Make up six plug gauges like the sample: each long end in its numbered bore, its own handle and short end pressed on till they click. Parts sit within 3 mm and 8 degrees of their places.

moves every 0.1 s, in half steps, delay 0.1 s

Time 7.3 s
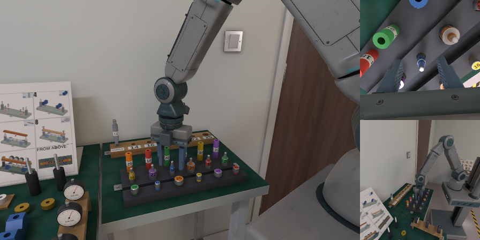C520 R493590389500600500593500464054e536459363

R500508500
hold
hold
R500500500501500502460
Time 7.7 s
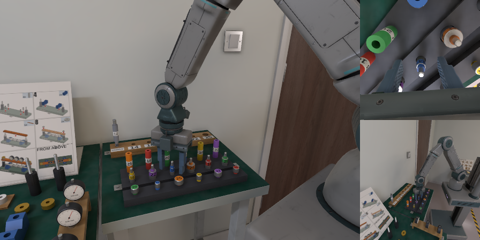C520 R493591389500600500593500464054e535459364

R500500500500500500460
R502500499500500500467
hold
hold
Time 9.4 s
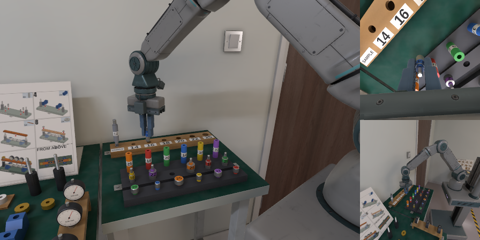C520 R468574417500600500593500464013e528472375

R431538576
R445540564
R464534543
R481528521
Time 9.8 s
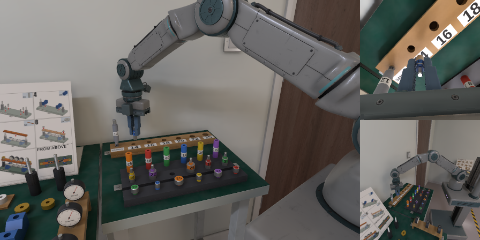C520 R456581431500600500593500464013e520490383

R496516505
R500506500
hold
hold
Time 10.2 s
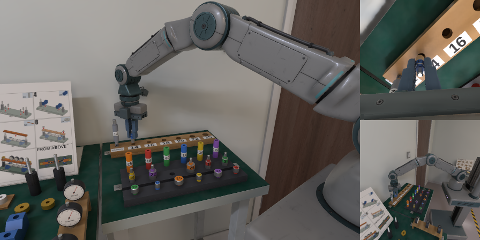C520 R454584432499600500593501464013e520492383

R502502499
R504506498
R504510498
R502512499
R502512499
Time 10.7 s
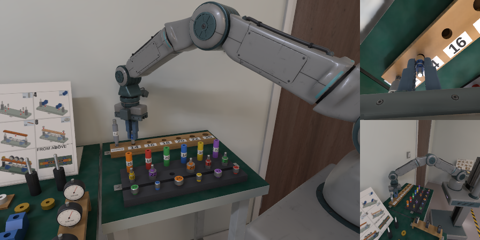C520 R455586432499600500593501464013e519493383

R502512499
R500510500
R500512500
R500512500
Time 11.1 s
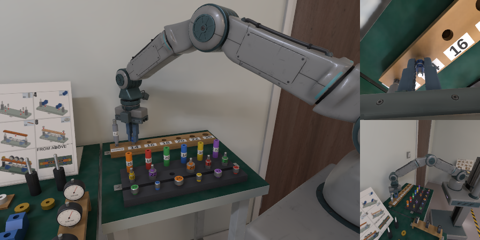C520 R455588432499600500593501464013e519494384

R502512499
R500506500
hold
R500502500
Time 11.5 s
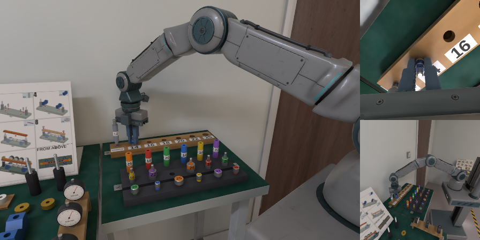C520 R455590432499600500593501464013e519494384

hold
hold
R500502500500500500522
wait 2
R500500500
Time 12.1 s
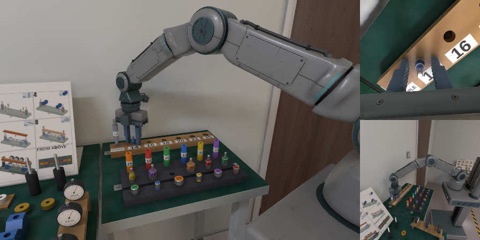C520 R455590432499600500593501464035e519494384

R500490500
R500458500
R503432487500496500504
R508432451500482500500
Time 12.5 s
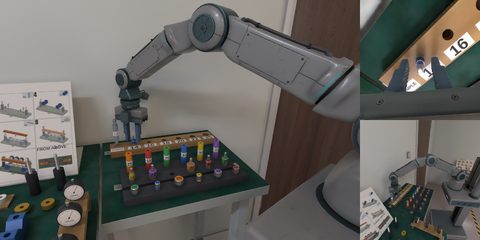C520 R455583431499600500594501465039e520490383

R516454413500468500500
R519472389500460500500
R521484383500460500500
R524492384499460498500
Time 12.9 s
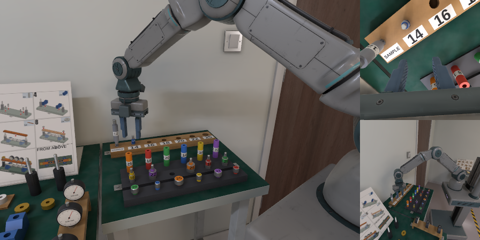C520 R458577412499600501599501489039e525474373

R523496383499460498500
R524500384500460500500
R521506388498460501500
R519512405499460498500
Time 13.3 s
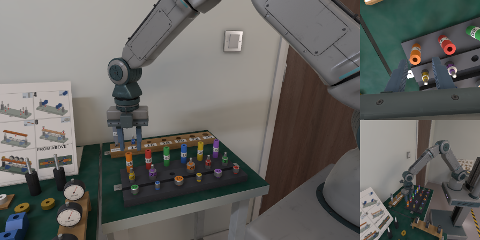C520 R463577388499600500599501517039e529464363

R513516428499464498500
R507518461
R503518487
hold
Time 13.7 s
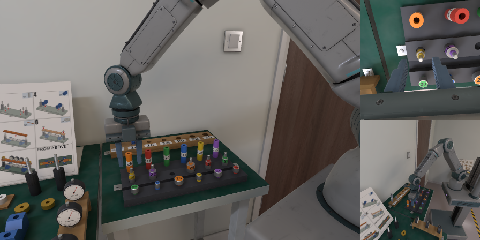C520 R465580379499600500595501532039e528463360

hold
hold
hold
R500534500500498500500e489518514
R502562499
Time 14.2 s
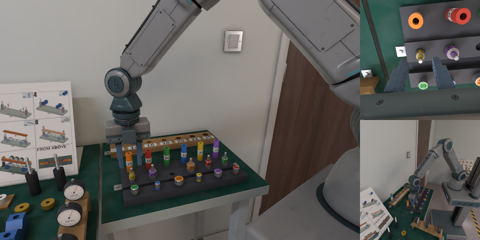C520 R464581379499600500595501532039e527465362

R502562499
R500530500
R500508500
hold
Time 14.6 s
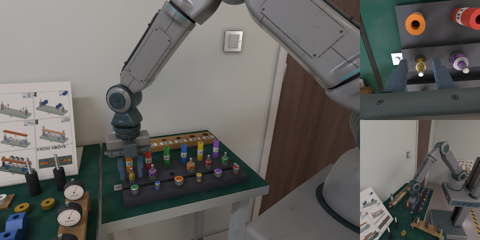C520 R465591379499600500594500533039e524469363

hold
R500500500500500500462
hold
hold
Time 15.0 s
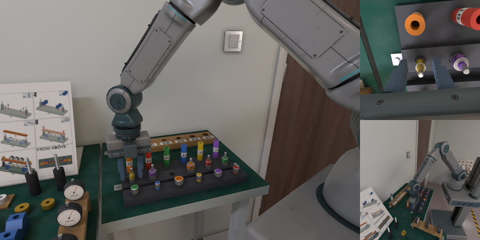C520 R465591379499600500594500533021e524469363

hold
R500486500
R500460500
R502432512
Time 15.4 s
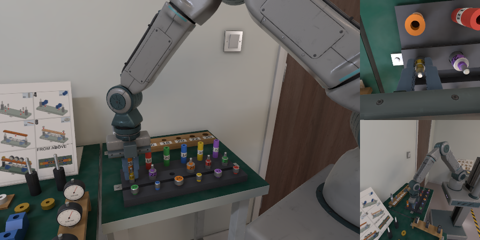C520 R465589379500600500594500533015e525467363

R503412532
R504420561
R506444589
R507476609
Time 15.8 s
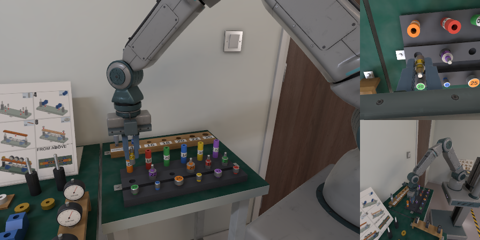C520 R465574387499600500594501533015e532462365

R509498617
R509512617498500501500
R508518615
R508526615
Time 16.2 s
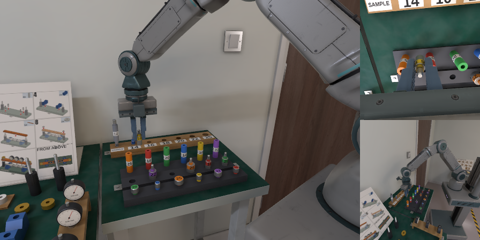C520 R467573410499600499594501533015e533470377

R509534613
R508538602
R506538582
R505534554500500500500
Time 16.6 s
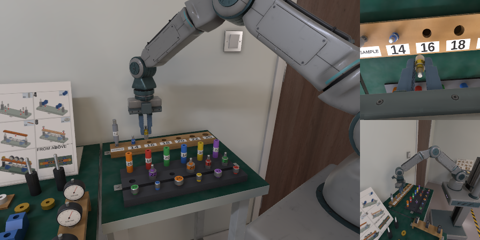C520 R468580432499600499594501533015e531481388

R502526526
R499516507
R500508500
hold
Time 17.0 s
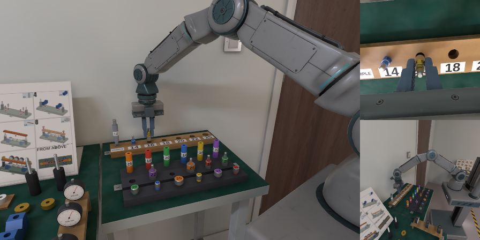C520 R469585437500600499594501533015e531485390

hold
R500498500
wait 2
R500500500
R500502500
R501506502
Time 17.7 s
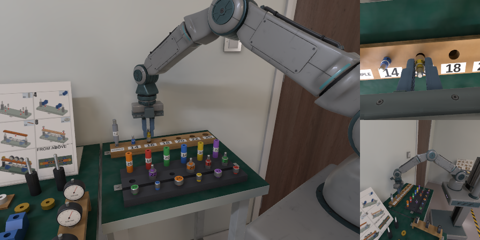C520 R469585437499600499594501533015e531485390

R501510502
R503512501
R502512499
R500512500
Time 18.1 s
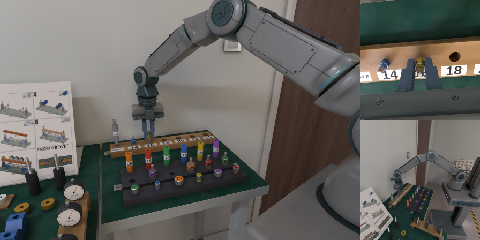C520 R469587437499600499594501533015e530486391

R499512498
R500512500
R500512500
R500508500
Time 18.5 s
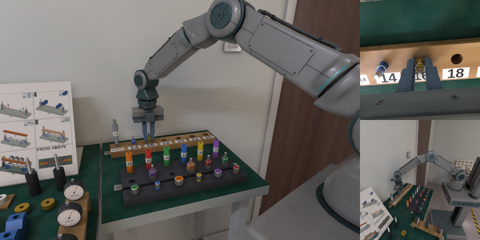C520 R469590437500600499594501533015e530488391

hold
hold
R500502500500500500521
hold
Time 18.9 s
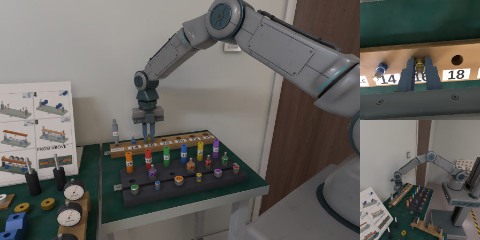C520 R469590437499600499594501533020e530488391

hold
hold
R500488500
R500458500
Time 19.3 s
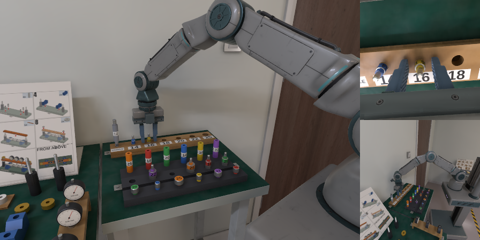C520 R469590437500600499594501533036e530488391

R510432493500500500505
R541434470
R572456447
R590474434e561410466
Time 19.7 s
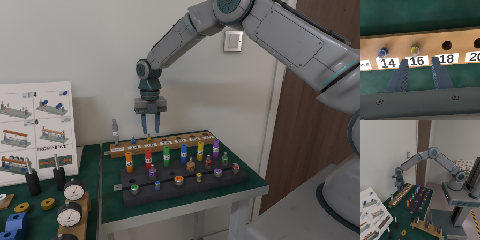C520 R476579432499600499594501533036e536475386

R594486429e560420464
R595492431e557428462
R594496429500500500500e553436459
R594496429e552442457
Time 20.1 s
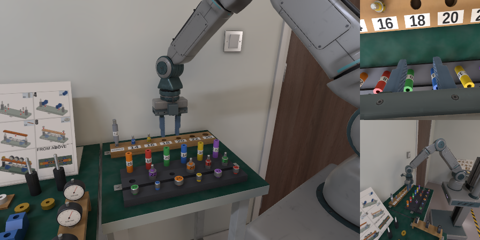C520 R495577418499600500594501533041e548460378

R594500429e550450456
R595502431e548456457
R590506434e542462460
R579510444e534472469
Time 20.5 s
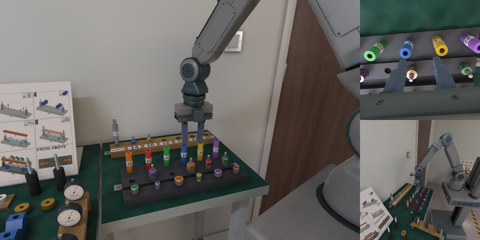C520 R514577404499600500594501533041e558450370

R559516456e519484481
R531518477e505496497
R510518493e495504507
Re495506507
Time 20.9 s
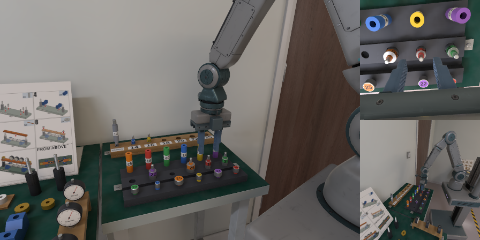C520 R521581399499600500594501533041e560449368

hold
hold
hold
R501534502502500499500
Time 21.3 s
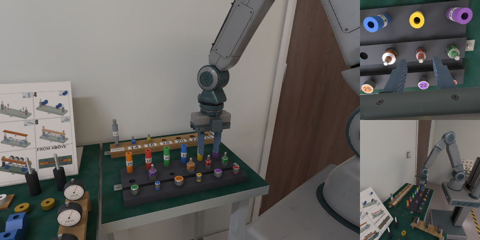C520 R521581399499600500594501533041e559449368

R503562501
R502560499
R500530500
R502508499
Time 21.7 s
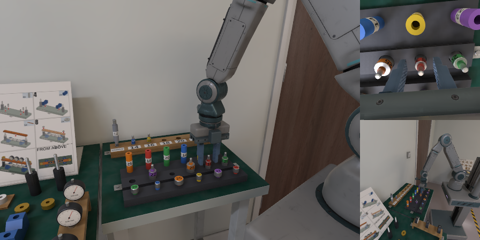C520 R522591399500600500594500533041e554454374

hold
hold
R500500500500500500460
hold
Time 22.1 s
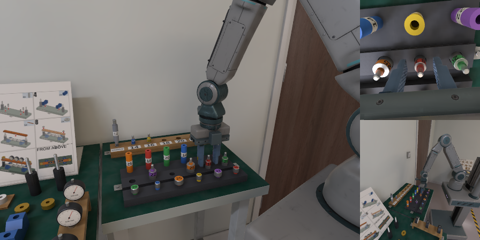C520 R522591399500600500594500533026e553454374

hold
hold
R500496500
R500472500
R497446504
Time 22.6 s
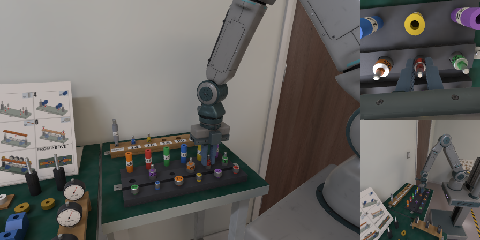C520 R522589399500600500594500533017e554453373

R486420516
R471412535
R450428560
R433456575
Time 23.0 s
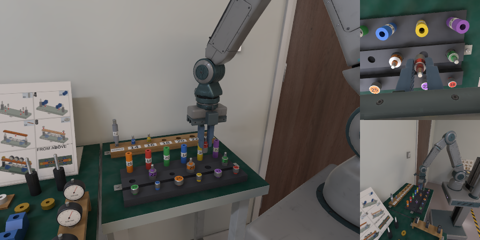C520 R516573405499600500594500533017e560448367

R421484588
R419500591
R422512590
R421522588
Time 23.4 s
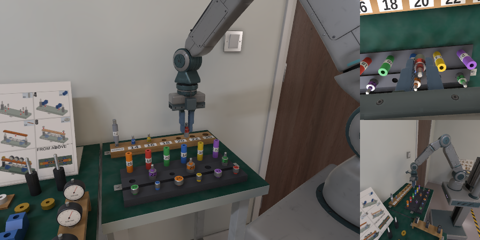C520 R500572423500600500594500533017e552458378

R423532587e452576565
R428540582
R441546569
R456546550
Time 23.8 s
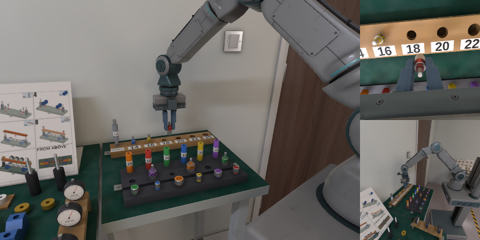C520 R486579439500600500594500533017e542473390

R475536526
R491524509
R498512501
hold
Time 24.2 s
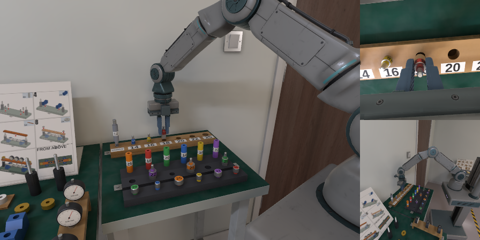C520 R483585442500600500594500533017e539479393

hold
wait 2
R502502499
R503504501
R503508501
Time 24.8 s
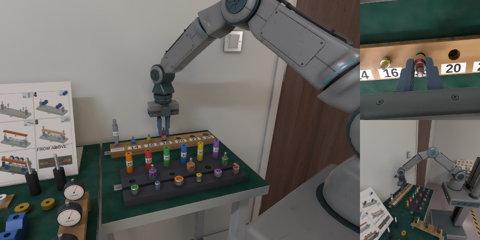C520 R483586442500600500594500533017e539480393

R501510502
R500512500
R500512500
R500512500
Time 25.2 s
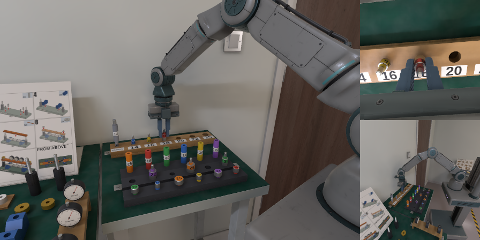C520 R483588442500600500594500533017e538481393

R500512500
R499510498
R502510499
R502506499
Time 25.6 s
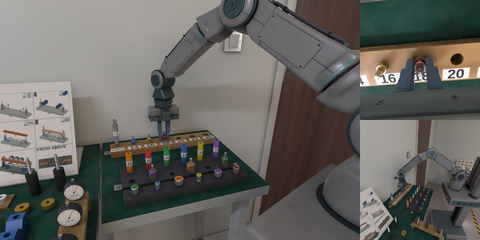C520 R483590442500600500594500533017e538482394

hold
hold
R500502500500500500521
hold
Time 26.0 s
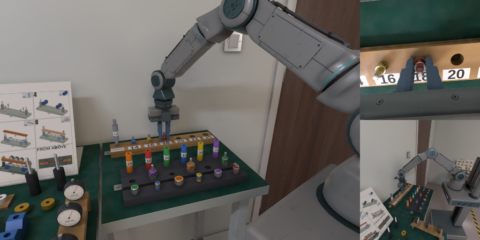C520 R483590442500600500594500533037e538482394

hold
R500500500
R500490500
R500458500
R510432493500500500504
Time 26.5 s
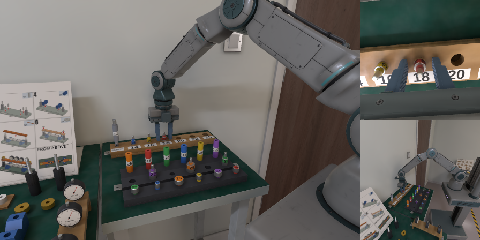C520 R483589442500600500594500533038e538480393

R541434470
R572456447
R590474435
R595484431
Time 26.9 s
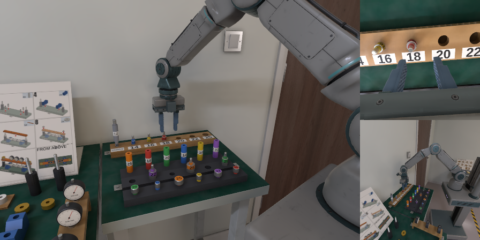C520 R493578435499600501594500533042e547466386

R594492429
R595494431
R595498431
R595500431
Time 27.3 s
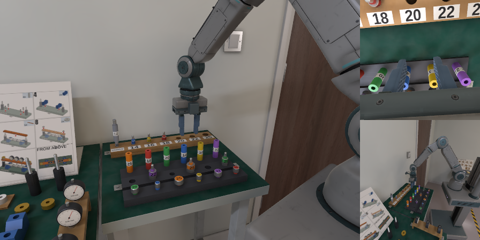C520 R512576421499600501594501533042e558454377

R594502429
R590506434
R576510443
R559516456
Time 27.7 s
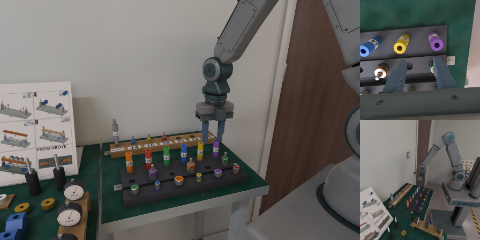C520 R530577408499600501594501533042e566447369

R531518477
R512518492
hold
R500504500
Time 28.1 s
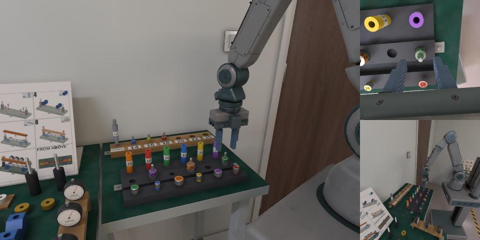C520 R536581404499600500594500533042e566447369

hold
hold
R500534500
R500562500
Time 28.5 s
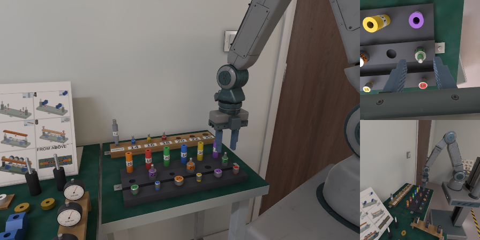C520 R536581404500600500594500533042e565448371

R501560502
R501530502
R502508499
hold
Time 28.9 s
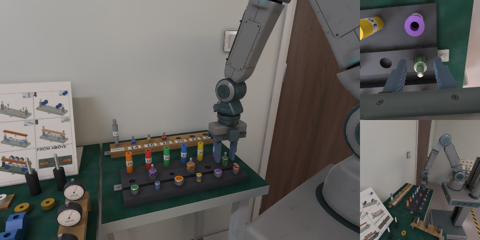C520 R536591404500600500594500533042e561453376

hold
R500500500500502500460
R500500500500500500460
R500500500500500500464
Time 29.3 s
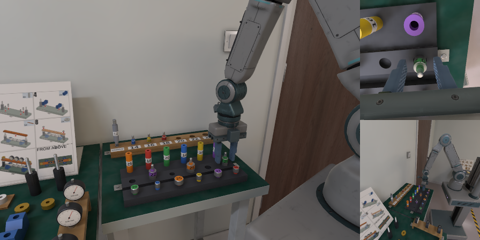C520 R536591404500600500595500532022e561453376

hold
R500496500
R500472500
R497446504
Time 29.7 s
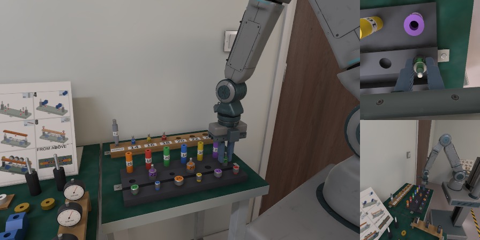C520 R536590404500600500595500532019e562452375

R486420516
R470412533e535472464
R447428559
R434454577
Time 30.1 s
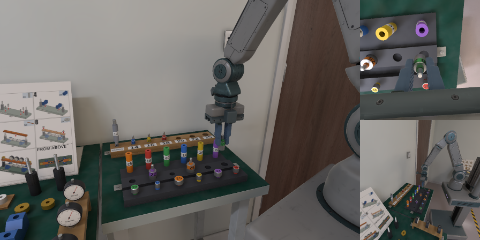C520 R531573410500600501595500532019e568447369

R421484588
R421500590
R422512590
R422520590
